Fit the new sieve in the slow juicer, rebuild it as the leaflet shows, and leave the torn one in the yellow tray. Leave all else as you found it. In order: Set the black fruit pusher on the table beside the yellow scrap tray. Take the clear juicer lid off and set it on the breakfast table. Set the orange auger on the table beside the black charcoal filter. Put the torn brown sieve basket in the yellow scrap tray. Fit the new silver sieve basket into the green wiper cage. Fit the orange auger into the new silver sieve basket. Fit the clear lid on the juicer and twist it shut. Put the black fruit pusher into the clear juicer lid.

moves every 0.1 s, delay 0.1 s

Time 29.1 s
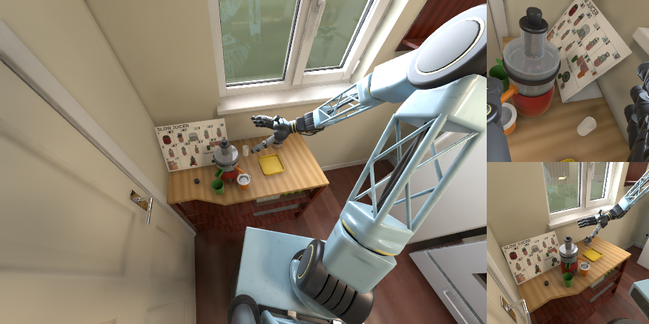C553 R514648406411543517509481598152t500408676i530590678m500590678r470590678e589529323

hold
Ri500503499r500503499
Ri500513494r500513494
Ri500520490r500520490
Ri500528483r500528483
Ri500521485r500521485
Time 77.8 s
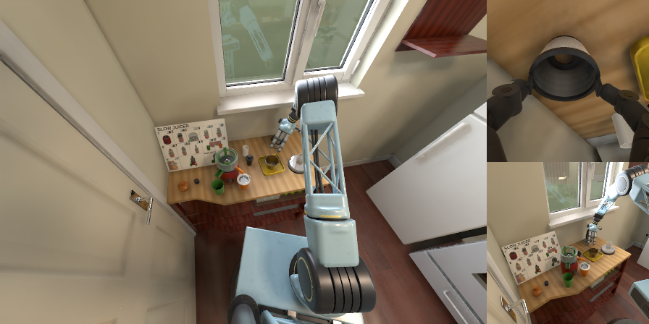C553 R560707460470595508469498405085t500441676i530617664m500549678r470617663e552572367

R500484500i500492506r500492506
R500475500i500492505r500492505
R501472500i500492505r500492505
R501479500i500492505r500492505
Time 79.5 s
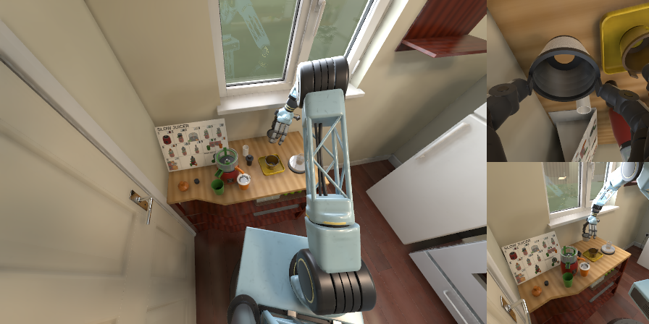C553 R546681450470595497506498400085t500441676i530595676m500549678r470597676e546554356

R471474478499479501500
R471475478500479501500
R471475478500479500500
R471475478500479500500
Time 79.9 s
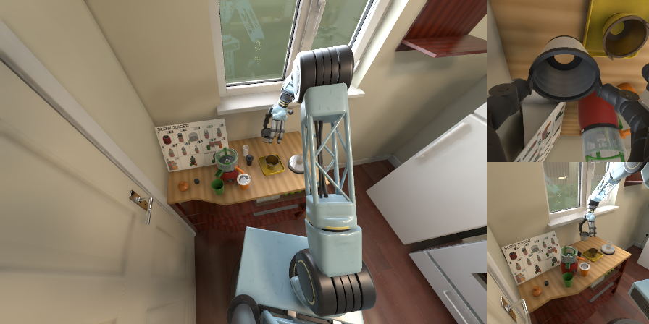C553 R534671441472595488534499406085t500441676i530595676m500549678r470597676e541546349

R470475477499479500500
R470476478499480500500
R470477477499480500500
R469477477500479500500
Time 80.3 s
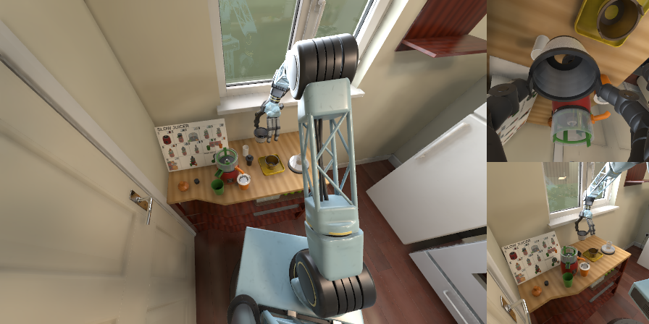C553 R523661432477595480559498420085t500441676i530595676m500549678r470597676e537540343

R469477477500479500500
R469477476499479500500
R469479476499480500500
R468480476499480501500
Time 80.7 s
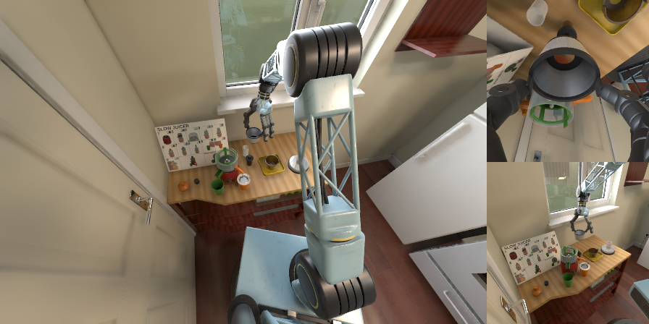C553 R511652422484595474580498440085t500441676i530595676m500549678r470597676e532534336

R468480476500479501500
R468481475500479500500
R468482475500479500500
R467483474499480500500
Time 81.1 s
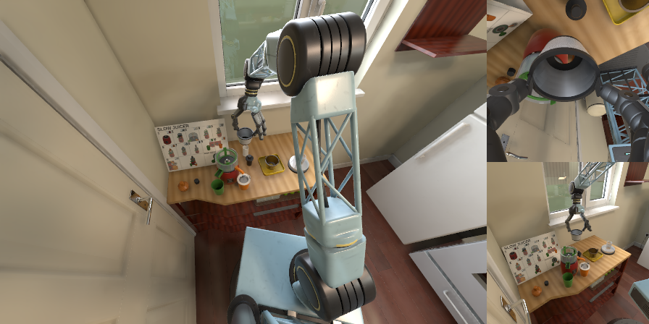C553 R498645412491595471594498465085t500441676i530595676m500549678r470597676e527529330

R466486474499479500500
R465489473500479500500
R465495473500479500500
R468502473499480500500
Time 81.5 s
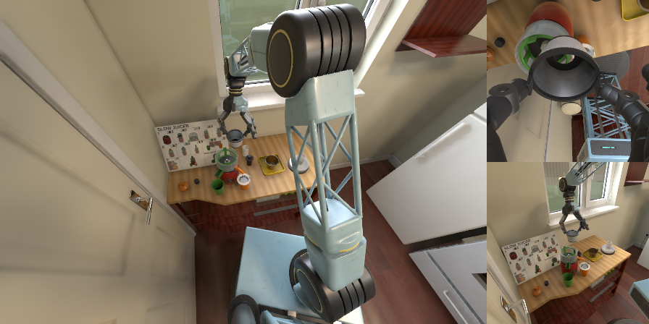C553 R484639401500595470600498494085t500441676i530595676m500549678r470597676e522527324

R474511479499483500500
R482518486500485500500
R491518493500490501500
R496514497500493501500
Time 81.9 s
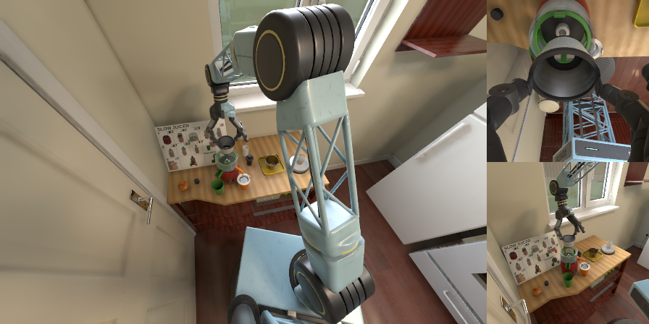C553 R475644394508595470598497518085t500441676i530595676m500549678r470597676e518528323

hold
R500502500500499500500
hold
R501500500
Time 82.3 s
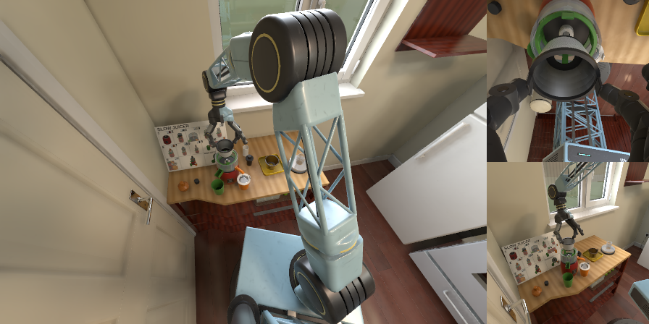C553 R474647394509595470598498522085t500441676i530595676m500549678r470597676e517529324

hold
R501504500
R501514500
R501526500
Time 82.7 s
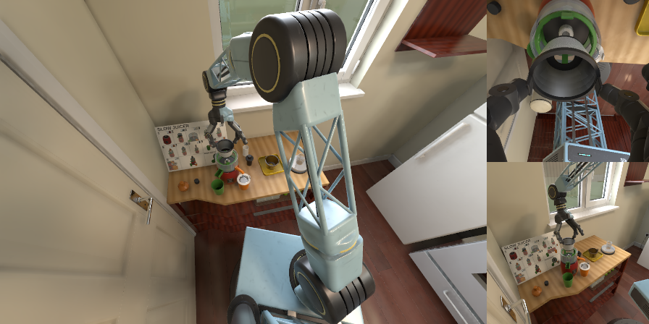C553 R475648394509595470598498522085t500441676i530595676m500549678r470597676e517529325

R500534500
R500536500
R501530500
R501522499
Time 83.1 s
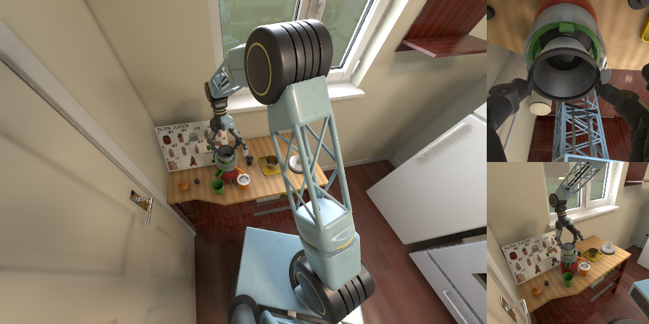C553 R475661394509595470598498522085t500441676i530595676m500549678r470597676e514534330

R501516500
R500513500
R500512500
R500509499
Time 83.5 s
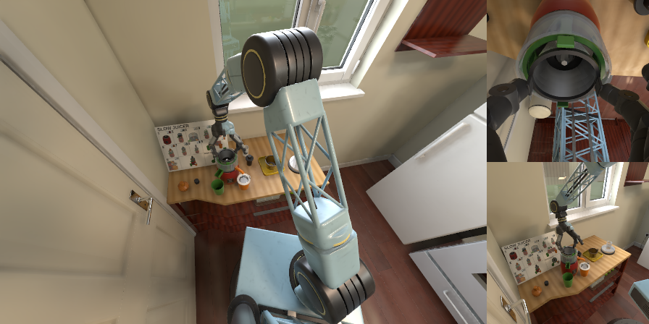C553 R475668394509595470598498522085t500441676i530595676m500549678r470597676e513536332

hold
hold
hold
Rt500513500m500481498r500499500
R501499500t500504500m500493500
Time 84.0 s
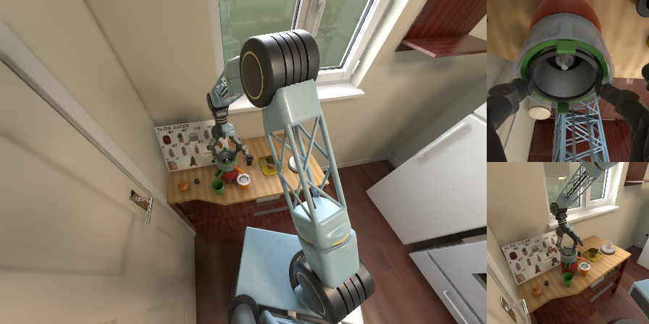C553 R475670394509595470598498522086t500440676i530595676m500550678r470595676e513537332

Rt500499500m500501500r500501500
Rr500501500
R500499500
Rt500499500m500501500
R500498500t500497501m500502500
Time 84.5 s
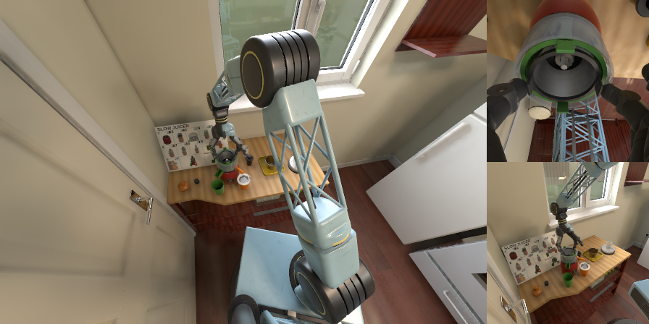C553 R475670394509595470598498522089t500439676i530595676m500552678r470597676e513536332

R500498500t500489501i500510495m500508500r500509495
R500498500t500481500i500519489m500514500r500516491
Rt500481499i500520488m500514500r500520487
Rt500491499i500518488r500517487
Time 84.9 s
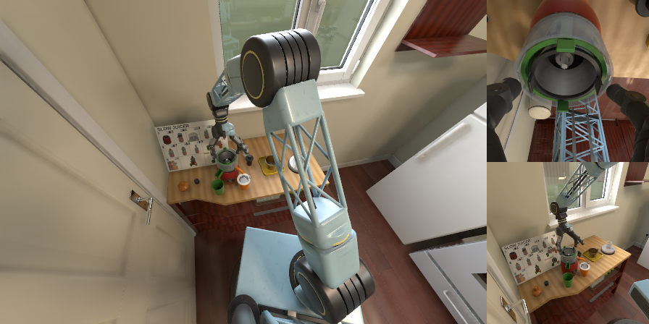C553 R475669394509595470598498522117t500424676i530610667m500564678r470611668e513536332

Rt500498500i500513491r500512490
Rt500502500i500508494m500502500
R500493500t500505500i500505496m500496500r500505496
R500480500501499500500t500508500i500502498m500492500
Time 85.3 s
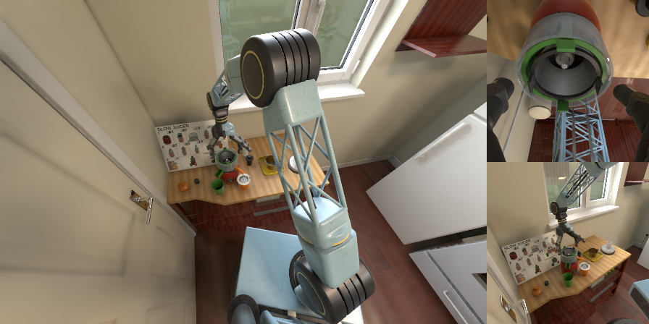C553 R475668394509595470598498522121t500423676i530624658m500567678r470623658e513536331

R492468497503496502500t500510500m500489500
R479464492506493504500t500511500m500488500
R465470487508490505500t500510500m500488500e502481475
R453481484509489506500t500508500m500488500
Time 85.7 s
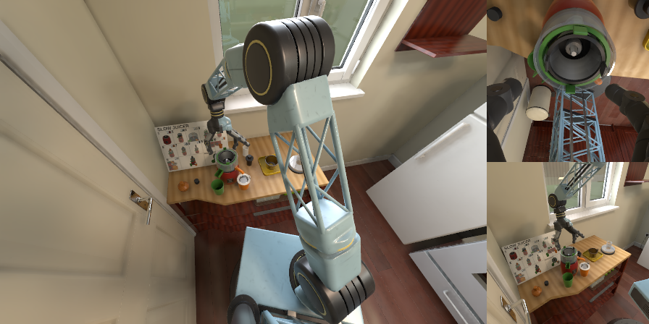C553 R467656391507597478596500530096t500434676i530622659m500554678r470625657e515529323

R448492482509489506500t500508500m500489500
R446501481509489506500t500509500m500489500
R446508481509489506500t500510500m500489500
R447513482509489507500t500510500m500495500
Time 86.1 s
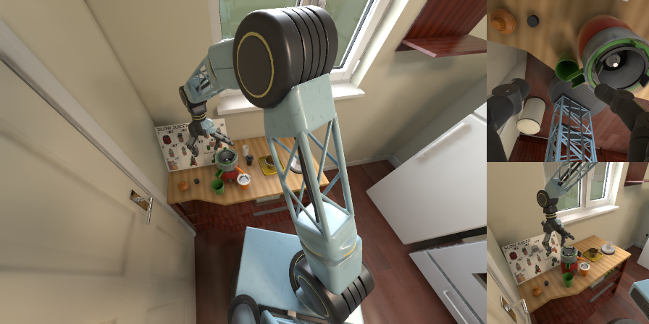C553 R446655384501600491589503545074t500443676i530622660m500540678r470625657e510526317

R449518483510489507500t500509500m500495500
R451523482510489507500t500510500
R453528482510489507500t500511500
R455532484509489507500t500512500
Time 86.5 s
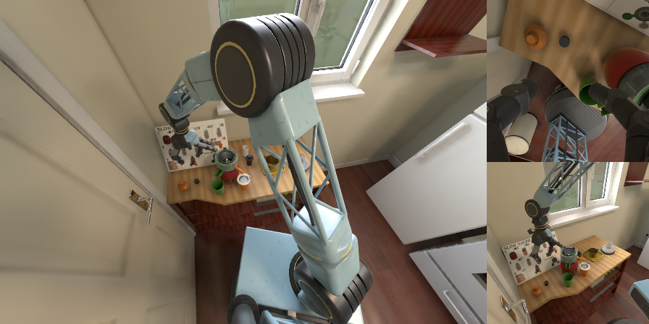C553 R426664378493600503581504559058t500454676i530622660m500536678r470625657e501528314

R459537486509489507500t500503499i500502498m500493499r500498501
R464542487510489507500t500501499i500503497m500499500r500499500
R470547489510489507500t500502500m500501500
R476551490510489507500t500504500i500505496r500502499
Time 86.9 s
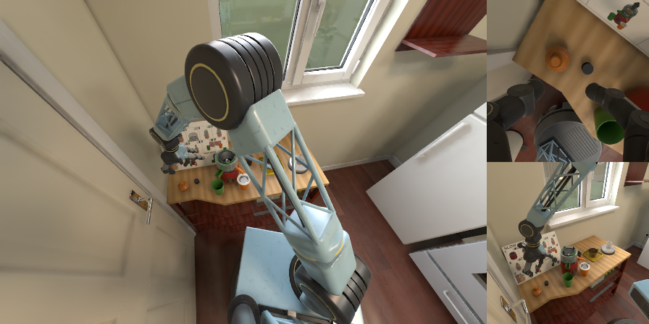C553 R410680373484598514570502571051t500459676i530621660m500533678r470623657e491535314

R483549493509490506500r500501500
R491544496508491505500i500503497
R497533498506494504500r500499501
R500524499504496503500
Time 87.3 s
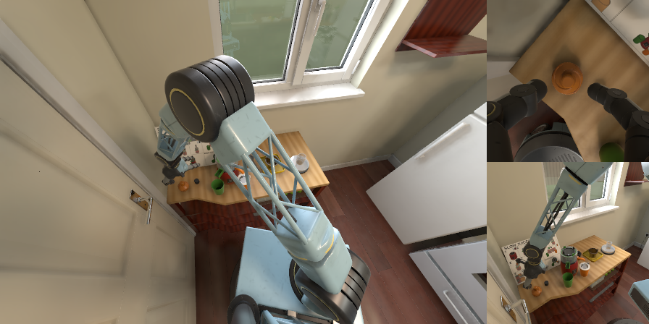C553 R404697371475595521561498580049t500462676i530625657m500535678r470625657e482542315

R501513500503498502500
R501506500
hold
hold
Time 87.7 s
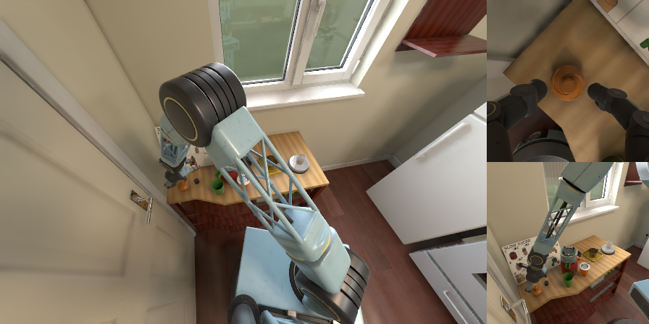C553 R404700371473594523559497581049t500462676i530625657m500535678r470625657e480544315

R501500501
hold
R501500501
R501500501
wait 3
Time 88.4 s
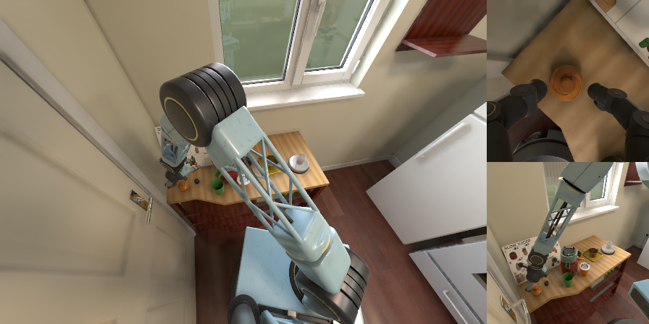C553 R405700371473594523559497581049t500462676i530625657m500535678r470625657e480544315

R501511500t500503500m500497500
R502521500t500505500m500495500
R501528500t500505500
R500523500t500505500m500496500
R501514499500500501500t500505500m500496500
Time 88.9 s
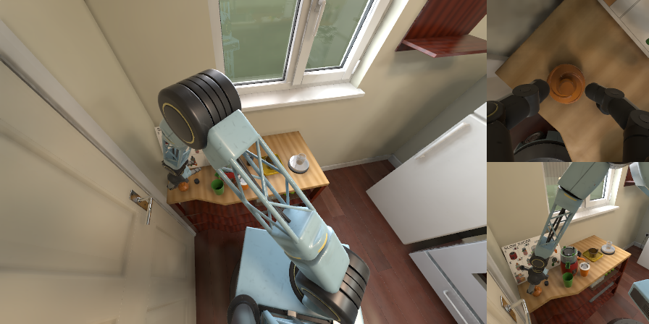C553 R405709371473594523559497581040t500467676i530625657m500531678r470625657e476550317

Rt500505500m500496500
Rt500505500m500496500
Rt500505500m500496500
Rt500505500m500496500
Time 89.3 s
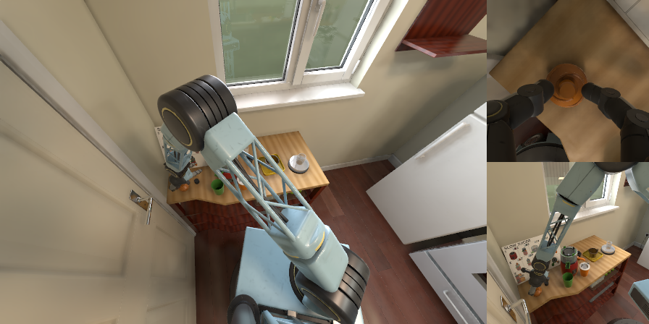C553 R405711371473593523559498581030t500472676i530625657m500526678r470625657e476551318

R500500500t500505500m500496500
Rt500505500m500496500
Rt500505500m500496500
Rt500499500m500496500
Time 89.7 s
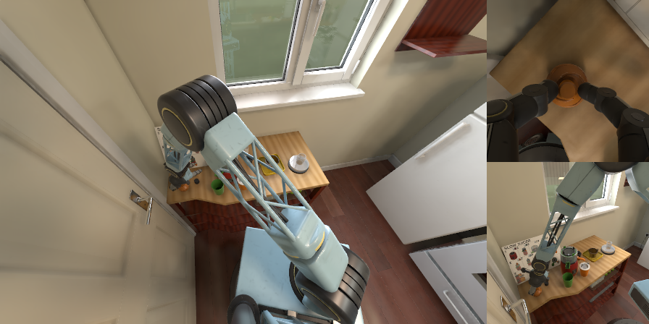C553 R405711371473593523559498581020t500478676i530625657m500521678r470625657e476551318

Rt500501500m500499500
Rt500507497i500496503m500489496r500498502
Rt500515494i500493506m500479491r500494505
Rt500519492i500493506m500473487r500491508
Ri500492506m500474488r500492507
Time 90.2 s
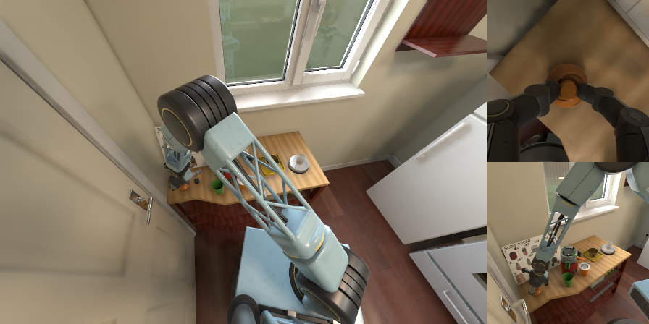C553 R405711371473593523559498581016t500480675i530619661m500519677r470619662e476551318

Rt500518493i500492506r500492506
R500498499i500492506r500492506
Ri500492505
Ri500492505m500473488r500498501
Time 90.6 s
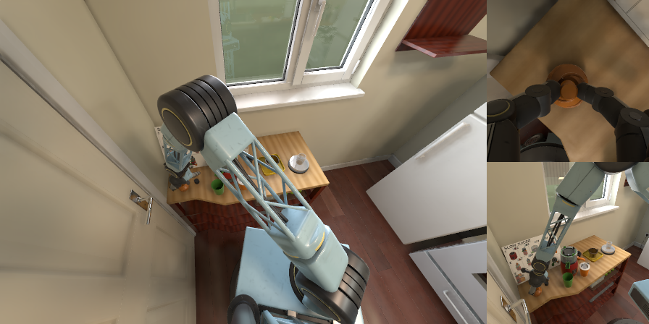C553 R405711371473593523559498581015t500480675i530610668m500519677r470609670e476550317

Ri500492505
Ri500492505
Ri500492504r500497502
R500494500i500495502r500495503
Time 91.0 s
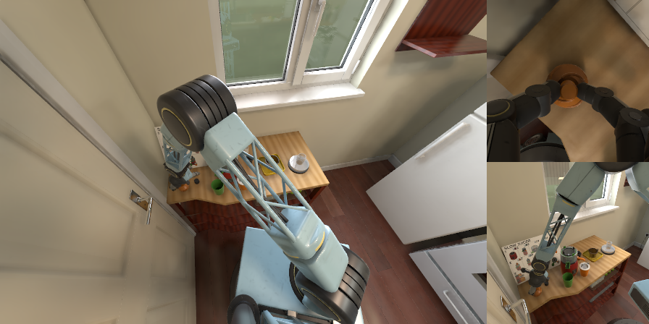C553 R405711371473593523559498581015t500480675i530600674m500519677r470607670e476550317

R500484500i500497501
R500475500i500497501r500498501
R500472500r500498501e515483497
R500478500
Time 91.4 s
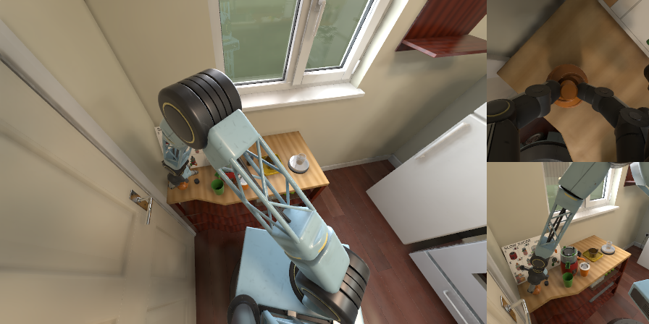C553 R405703371472593523559498581015t500480675i530596676m500519677r470603673e479545316

hold
hold
Rr500498501
hold
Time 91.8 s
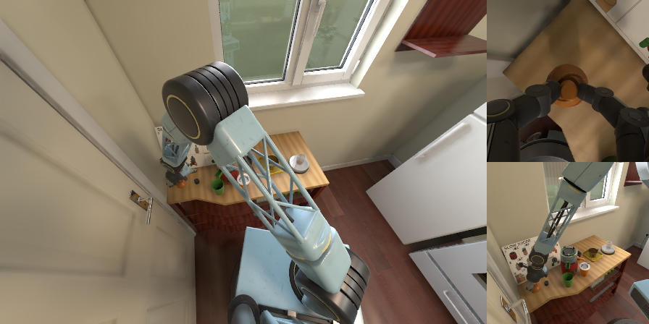C553 R405700371473593523559498581015t500480675i530595676m500519677r470602674e481544316

R501497500
R501490500
R501481500
R503467501
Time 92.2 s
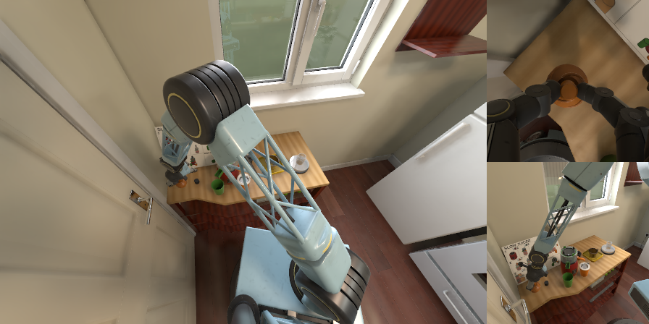C553 R405697371473593523559498580015t500480675i530595676m500519677r470601674e483542315

R506455502500501500500
R512446504
R517443505
R524445508500501499500
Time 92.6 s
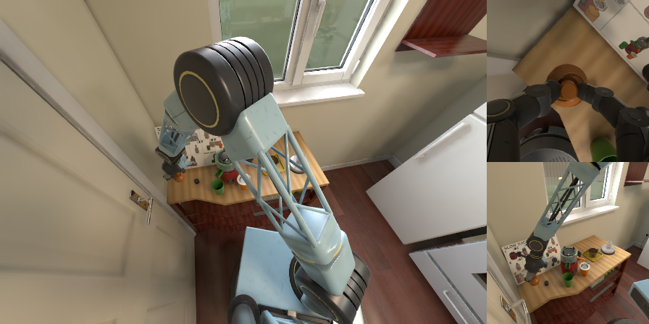C553 R409677372473593523560498580015t500480675i530595676m500519677r470600674e494530310

R530449509
R536454510499501500500
R542458513499502500500
R548465515
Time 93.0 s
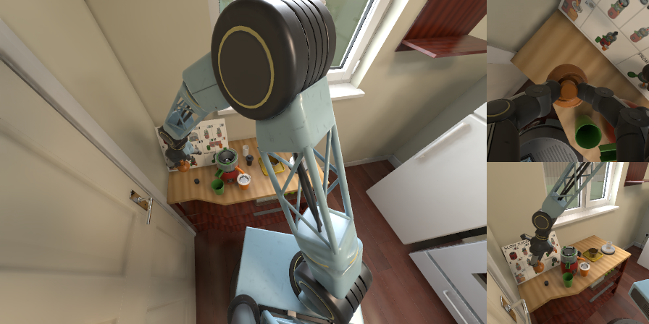C553 R423659376473593524562498579015t500480675i530595676m500519677r470600674e510520305

R550470515
R553477517500501500500
R555482518
R556488517500502500500
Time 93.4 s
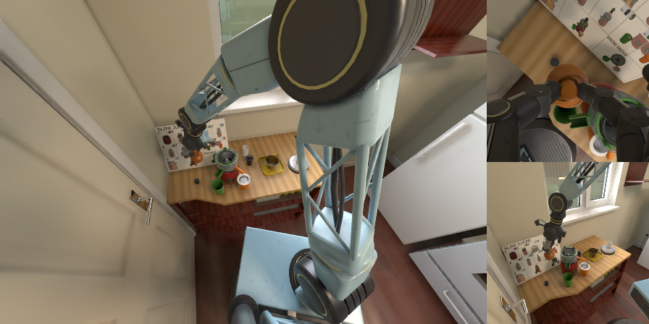C553 R444649383473593524563498578015t500480675i530595676m500519677r470600674e526513301

R557492517
R557497518499501499500e530495500
R555502517499501499500e528497503
R544508514
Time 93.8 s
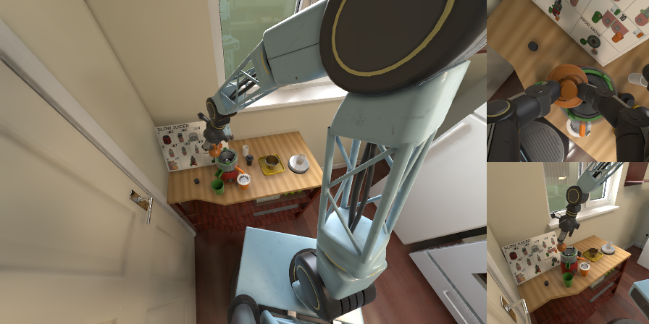C553 R466647390474594524564498577015t500480675i530595676m500519677r470600674e538511301

R531511509500501500500
R515508504
hold
hold
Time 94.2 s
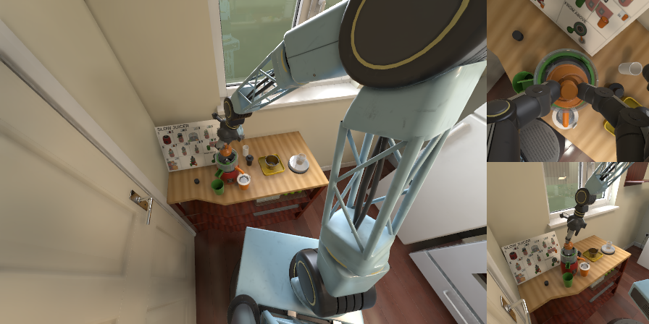C553 R475651392474594524565498576015t500480675i530595676m500519677r470600674e541511302

R500499499
hold
R501504500
R500513501
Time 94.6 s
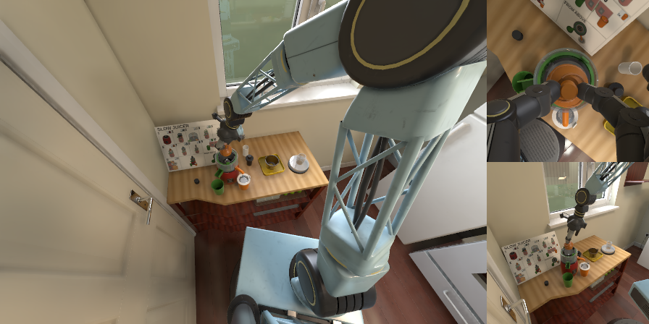C553 R475651392474594524565498576015t500480675i530595676m500519677r470600674e541511303

R499523501
R499530500
R500529499
R501523500
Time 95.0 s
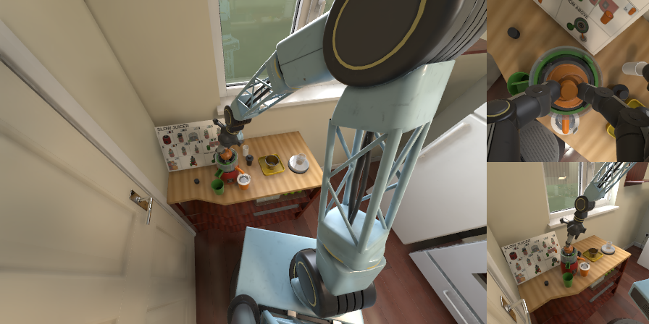C553 R474662392475594524565498576015t500480675i530595676m500519677r470600674e539515310

R501516500
R500513500
R500512499
R500512499
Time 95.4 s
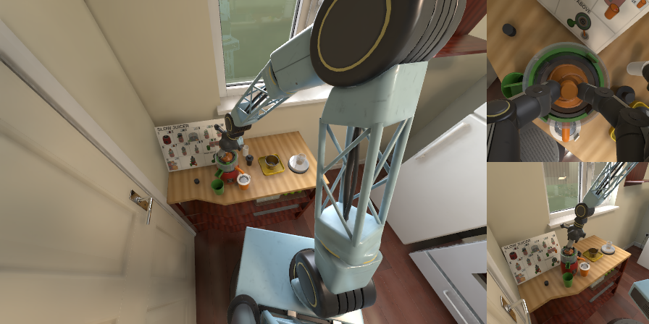C553 R475668392475594524565498576015t500480675i530595676m500519677r470600674e537517314

R501508499
hold
R500500500
hold
hold
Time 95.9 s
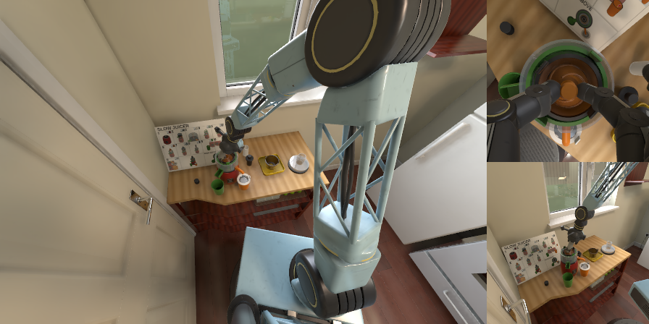C553 R475670392475594524565498576015t500480675i530595676m500519677r470600674e537518315

hold
Rt500513495m500479491r500499500
R500498500t500504499m500493498
Rt500499500m500500501r500501500
Rm500501500r500501500
Rt500499499
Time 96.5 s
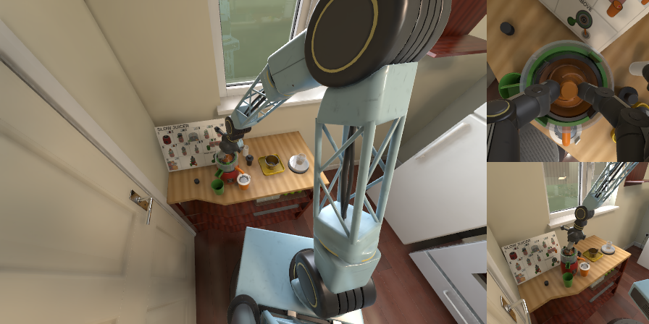C553 R474670392475594524565498576019t500478676i530595676m500521678r470601674e537518315

Rm500500499
Rt500497500m500502499
Rt500492500i500510495m500507499r500508495
Rt500488500i500519489m500510500r500513492
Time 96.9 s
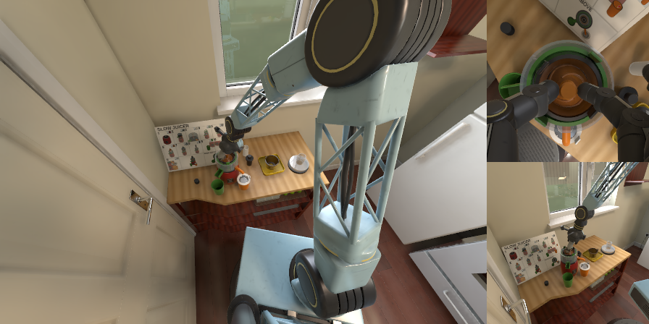C553 R474670392475594524565498576024t500475675i530597675m500523677r470602674e537518315

Rt500491501i500520488m500508501r500514491
Ri500518488r500512491
R501493500t500497501i500511492m500502501r500508493
R500481500t500495500i500508494m500505500r500508493
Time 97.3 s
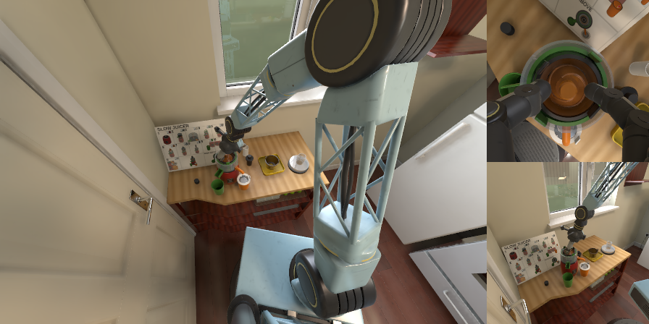C553 R475669392475594524565498576041t500467676i530620661m500531678r470617663e537517314

R506472501500499499500t500492500m500508500r500507494
R516471503499497498500t500489500m500511500r500505496
R531479507498496497500t500488500i500501499m500511500
R544490509498495497500t500488500m500511500
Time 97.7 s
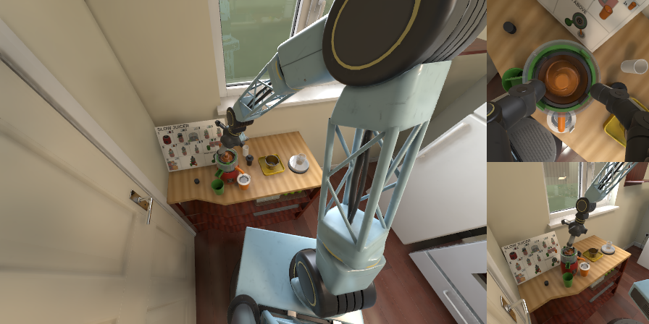C553 R481659393476594523562497578061t500457676i530624657m500541678r470624657e542513308

R552499510498494497500t500492500
R555506510497494496500
R555510511497494496500
R554512511497494496500
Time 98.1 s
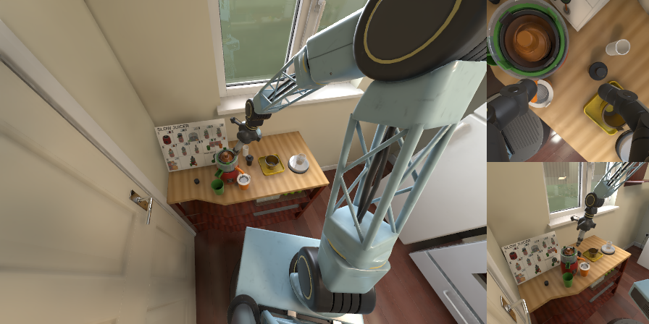C553 R502660397479596518555497583075t500450676i530625657m500548678r470625657e552514310

R554513511498493496500
R554515510498494496500
R553516510498494495500e524510514
R553517510498494495500e523511515
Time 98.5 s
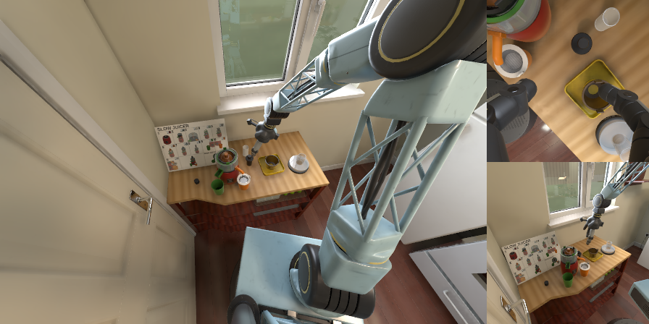C553 R524666401483598513548496588076t500449676i530625657m500549678r470625657e562517315

R553517510498494496500
R553518510497494496500
R552518510498494496500
R552519510498494495500
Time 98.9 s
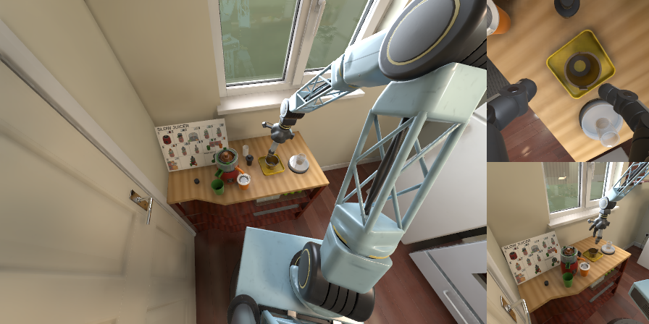C553 R545673405487599508539497592076t500449676i530625657m500549678r470625657e571522321

R552519509498494495500
R552519510498494495500
R553520510498494496500
R552520510498494496500
